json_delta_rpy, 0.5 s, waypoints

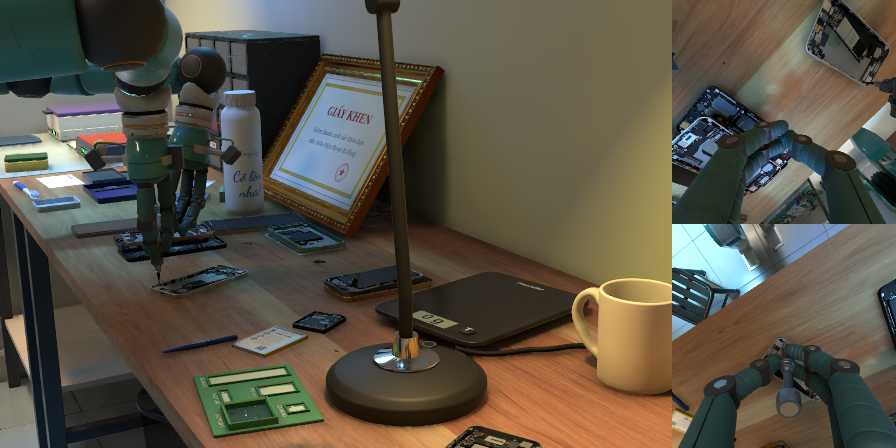R 482 -70 65, 0 0 -100, 45 89 0, 4, tips 0 -11 145, 12 10 146, -12 11 146. L 552 70 53, -28 -13 -95, -70 -65 29, 0, tips 0 5 145, 12 -3 147, -12 -5 146. Base. Camera 172 -1256 391, 43 87 -25, 90 -45 -2

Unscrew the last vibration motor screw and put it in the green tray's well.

{"right": {"position": {"x": 2.3, "y": -1.0, "z": -2.3}, "rotation": {"roll": -0.1, "pitch": 0.4, "yaw": 58.3}, "grip": 0.00, "thumb": {"thumb_x": 0.0, "thumb_y": 20.7, "thumb_z": -10.8}, "index": {"index_x": 0.0, "index_y": -14.2, "index_z": -6.2}, "middle": {"middle_x": 0.0, "middle_y": -18.9, "middle_z": -8.9}}, "left": {"position": {"x": 0.1, "y": -0.1, "z": -0.6}, "thumb": {"thumb_x": 0.0, "thumb_y": -2.2, "thumb_z": -0.4}, "index": {"index_x": 0.0, "index_y": 2.1, "index_z": -0.6}, "middle": {"middle_x": 0.0, "middle_y": 1.1, "middle_z": -0.7}}, "base": {"forward": 0.2, "left": 0.0, "turn_left": 0.0}}
